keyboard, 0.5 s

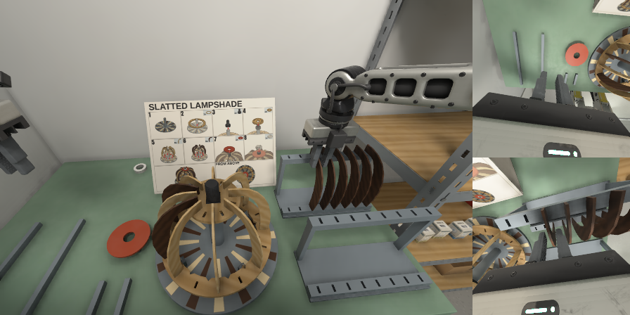R 223 335 403, 0 100 0, 100 0 9, 20. L -406 235 271, 0 100 0, 100 0 -6, 18. Base. Head 2 38. Camera 507, 0 62 78, 100 0 0

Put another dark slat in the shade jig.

R> d1 f11
